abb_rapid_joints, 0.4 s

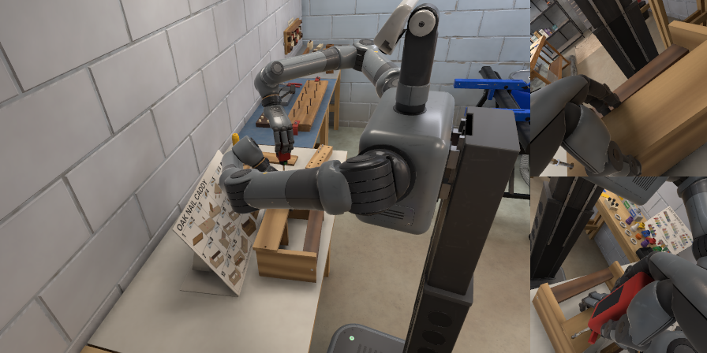R joints 74 78 -63 116 137 -82 -81, 430 -149 308, -1 5 -100, -68 74 4, 35, tips 17 20 124, 26 71 125, 6 72 124, -14 64 121. L joints 72 16 -83 58 -67 94 61, 421 -62 128, -3 7 -100, 99 14 -2, 69, tips 16 -5 124, 28 -91 125, 6 -90 125, -16 -89 121. Torso joints 779. Base. Camera -7 775 892, 41 -72 -57, -89 -44 -8
T_ROB_R: MoveAbsJ [73.7,77.7,-62.7,115.6,137.0,-82.1,-80.9], vmax, fine, tool0;
T_ROB_R: g_MoveTo 35.0;
T_ROB_R: Set_thumb [17.4,19.7,123.6];
T_ROB_R: Set_index [25.7,70.8,124.9];
T_ROB_R: Set_middle [5.6,71.6,124.5];
T_ROB_R: Set_ring [-14.1,63.9,120.7];
T_ROB_L: MoveAbsJ [72.1,16.3,-82.5,57.6,-67.5,94.2,61.3], vmax, fine, tool0;
T_ROB_L: g_MoveTo 68.9;
T_ROB_L: Set_thumb [16.5,-4.8,123.6];
T_ROB_L: Set_index [27.6,-90.8,124.9];
T_ROB_L: Set_middle [5.6,-89.7,124.6];
T_ROB_L: Set_ring [-16.3,-88.7,120.9];
Set_torso [779.1];
Set_base [0.0,0.0,0.0];

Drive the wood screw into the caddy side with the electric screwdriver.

T_ROB_R: MoveAbsJ [73.7,77.4,-62.8,115.6,136.8,-82.0,-80.8], vmax, fine, tool0;
T_ROB_R: g_MoveTo 20.4;
T_ROB_R: Set_thumb [25.1,70.7,99.7];
T_ROB_R: Set_index [22.7,38.8,112.9];
T_ROB_R: Set_middle [5.6,51.5,117.1];
T_ROB_R: Set_ring [-16.1,63.8,120.8];
T_ROB_L: MoveAbsJ [72.1,16.3,-82.5,57.5,-67.4,94.2,61.3], vmax, fine, tool0;
T_ROB_L: g_MoveTo 54.1;
T_ROB_L: Set_thumb [20.5,-41.8,117.6];
T_ROB_L: Set_index [28.1,-67.8,123.9];
T_ROB_L: Set_middle [7.6,-77.7,123.6];
T_ROB_L: Set_ring [-22.3,-84.4,121.3];
Set_base [-0.1,0.0,0.0];
